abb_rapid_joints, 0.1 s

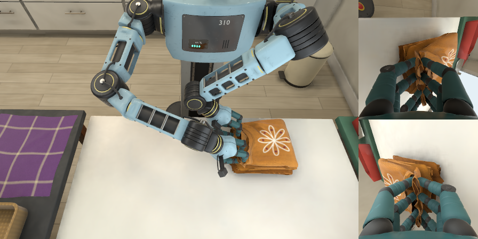R joints 72 22 -80 88 -80 57 -36, 467 94 65, -8 68 -73, -1 -73 -68, 0, tips 19 -11 129, 19 5 127, -19 7 128, -19 -10 130. L joints 119 -7 -127 101 -69 91 172, 372 91 66, 9 67 -73, 11 72 68, 2, tips 18 12 130, 19 -7 128, -19 -8 129, -19 10 130. Torso joints 594. Base. Camera 770 -92 749, -54 -2 -84, -2 100 -1
T_ROB_R: MoveAbsJ [71.8,22.4,-79.8,87.6,-80.3,57.3,-35.7], vmax, fine, tool0;
T_ROB_R: g_MoveTo 0.0;
T_ROB_R: Set_thumb [18.6,-11.4,129.0];
T_ROB_R: Set_index [18.6,4.7,126.8];
T_ROB_R: Set_middle [-18.6,6.8,127.8];
T_ROB_R: Set_ring [-18.6,-10.1,129.8];
T_ROB_L: MoveAbsJ [119.0,-7.0,-126.9,101.4,-68.7,91.4,172.1], vmax, fine, tool0;
T_ROB_L: g_MoveTo 2.1;
T_ROB_L: Set_thumb [18.2,11.5,130.1];
T_ROB_L: Set_index [18.6,-6.8,128.1];
T_ROB_L: Set_middle [-18.6,-7.7,129.0];
T_ROB_L: Set_ring [-18.6,10.2,129.8];
Set_torso [593.7];
Set_base [0.0,0.0,0.0];

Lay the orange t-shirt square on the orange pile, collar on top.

T_ROB_R: MoveAbsJ [73.7,21.9,-81.0,87.4,-81.3,59.6,-33.6], vmax, fine, tool0;
T_ROB_R: Set_thumb [18.6,2.6,123.0];
T_ROB_R: Set_index [18.6,-12.3,117.8];
T_ROB_R: Set_middle [-18.6,-12.2,117.8];
T_ROB_R: Set_ring [-18.6,12.9,116.8];
T_ROB_L: MoveAbsJ [119.4,-5.0,-125.9,103.0,-69.5,89.0,171.6], vmax, fine, tool0;
T_ROB_L: g_MoveTo 0.0;
T_ROB_L: Set_thumb [18.2,5.5,128.1];
T_ROB_L: Set_index [18.6,-0.6,126.0];
T_ROB_L: Set_middle [-18.6,-0.7,126.0];
T_ROB_L: Set_ring [-18.6,1.2,125.8];
Set_base [0.0,-0.2,0.0];
